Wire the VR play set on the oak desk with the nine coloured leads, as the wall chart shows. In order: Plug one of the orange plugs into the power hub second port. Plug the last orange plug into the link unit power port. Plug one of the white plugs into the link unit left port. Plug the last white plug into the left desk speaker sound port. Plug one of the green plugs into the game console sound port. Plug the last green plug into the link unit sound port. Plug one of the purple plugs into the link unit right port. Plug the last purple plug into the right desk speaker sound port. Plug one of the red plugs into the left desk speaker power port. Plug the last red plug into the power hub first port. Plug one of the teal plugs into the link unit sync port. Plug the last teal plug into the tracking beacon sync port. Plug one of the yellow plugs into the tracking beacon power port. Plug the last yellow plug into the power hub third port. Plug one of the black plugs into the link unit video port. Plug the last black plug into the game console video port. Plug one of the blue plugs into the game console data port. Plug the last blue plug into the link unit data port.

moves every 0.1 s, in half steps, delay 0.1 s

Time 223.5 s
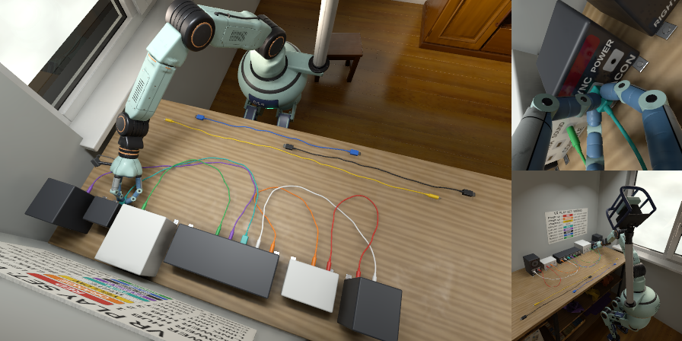C566 R378705319474557422516582554009t500496640i516505645m484506645e450621413

R502496506
R503490512
R507476525499506498500t500499500m500501500
R514466540501514496500t500494503i500501501m500501501
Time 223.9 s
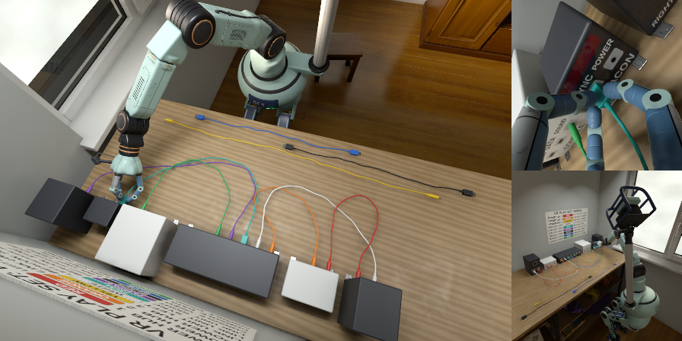C566 R379703321473557422518582554015t500492640i518507644m482507644e452618414

R525458559504528491500t500490504i501503501m499503501
R536458573506542484500t500489505i501504502m498503502
R546464589507552479500t500492503i502503501m498503501
R552476593508554479500t500500502i497500501m503500501
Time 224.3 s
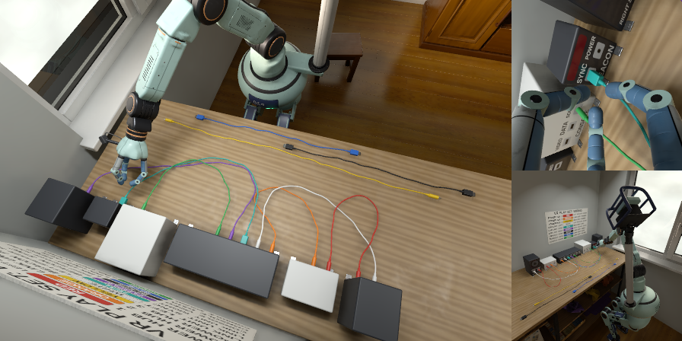C566 R385694337458562433540578547026t500480645i519510646m481510646e465603423

R541490571506542484500
R525498543504526491500
R515504525503516495500t500502499i496498498m504498498
R515502523503514497500t500508497i489494495m511494495
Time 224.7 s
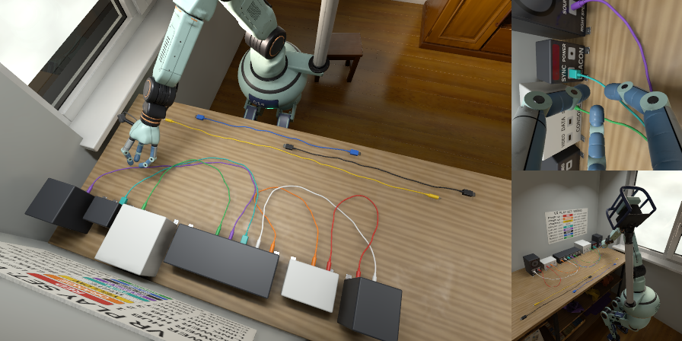C566 R391692349450567445557573538019t500483646i515509646m485509646e473597429

R515502525503514497500t500502500i497498499m503498499
R514502525501512496500t500505498i493496497m507496497
R513502523501512496500t500496502i505503503m495503503
R509500518
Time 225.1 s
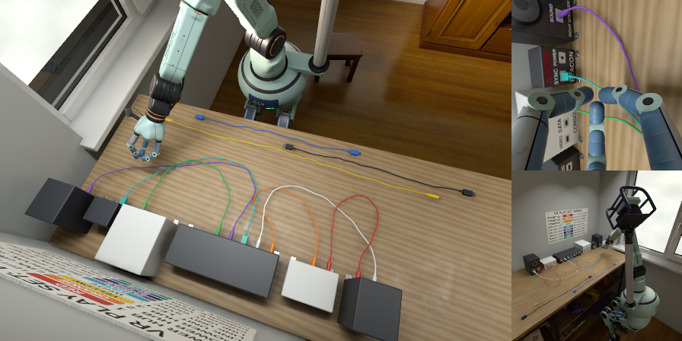C566 R394692354448570451562571533006t500488645i509505644m491506644e477595431

R507502509500504500500
R501502502500502500500
hold
hold
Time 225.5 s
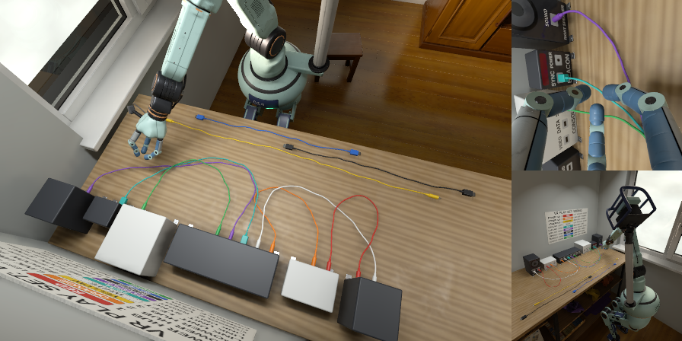C566 R394693355447570452564570533017t500484647i514508646m486509646e477595432

hold
hold
R502500499
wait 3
R510502520503508497500
R520504540504518493500
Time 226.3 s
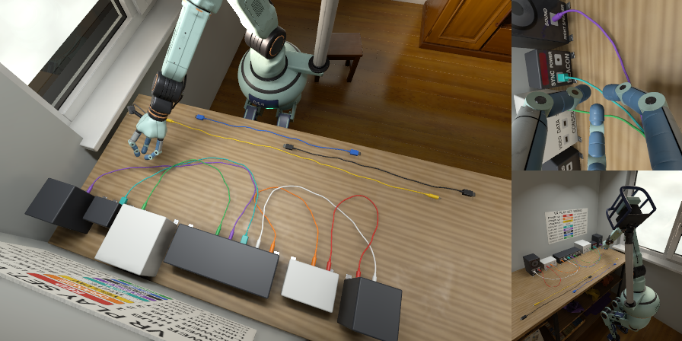C566 R395693356447571453564570532017t500484647i514508646m486509647e478594433

R531506556505528488500
R538512566506538486500
R544516579509548487500
R548520586511554488500
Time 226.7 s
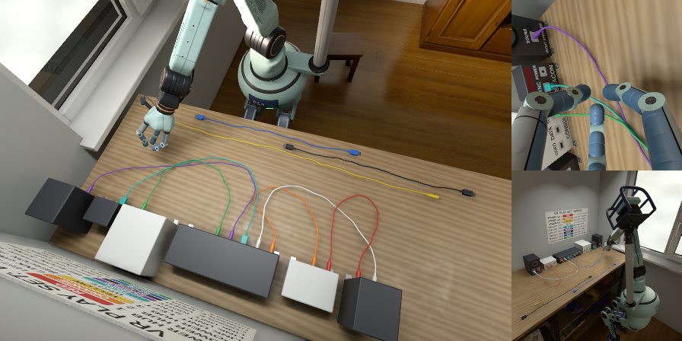C566 R402694369444577468576563518017t500484647i514508646m486509647e484591438

R549522590510556493500
R547526591512556499500
R542526582513550502500
R535528571514542504500
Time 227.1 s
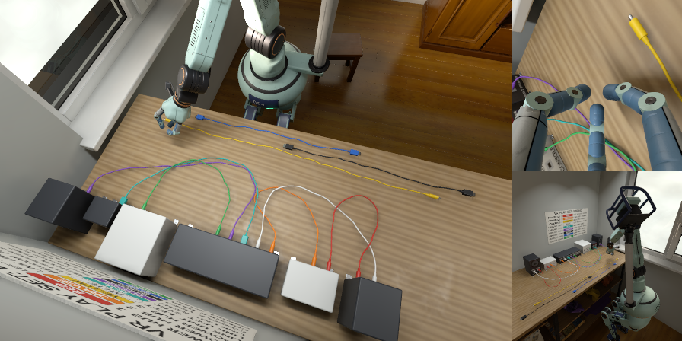C566 R412699389440580497580560490017t500484647i514508646m486509647e488589440

R527532557514530504500
R515530537513516501500
R508520521508508500500
hold
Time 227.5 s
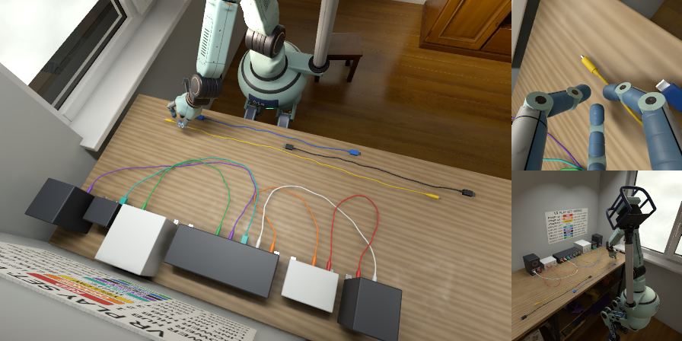C566 R416705400439578515576563481017t500484647i514508646m486509647e486591437

hold
hold
R486504502500502500500
R472506504500506500500
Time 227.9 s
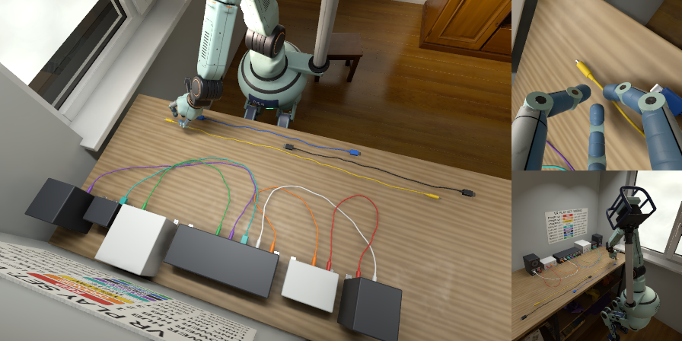C566 R416705400439578516575563481017t500484647i514508646m486509647e486591436

R462508507500508500500
R459510508500508500500
R459514508500508500500
R466518506500506500500
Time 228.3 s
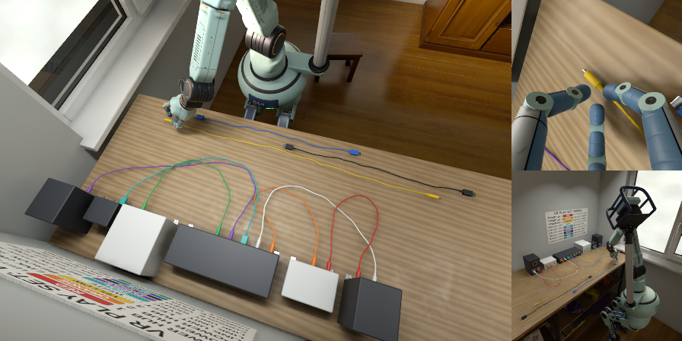C566 R408708402440578519574563476017t500484647i514508646m486509647e481593432

R476522505
R485524504
R492520502
R496514501
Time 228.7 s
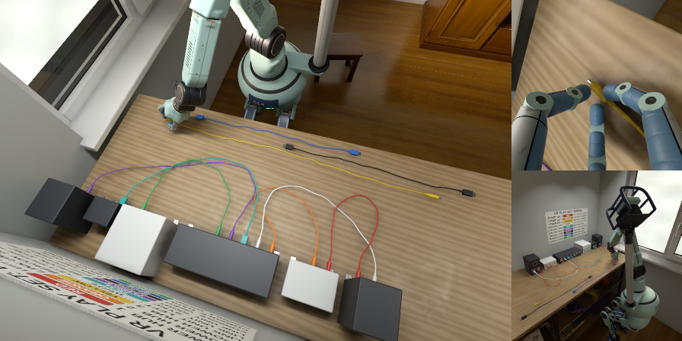C566 R403712403441578521574563475017t500484647i514508646m486509647e477596429

R498508501
hold
hold
hold
hold
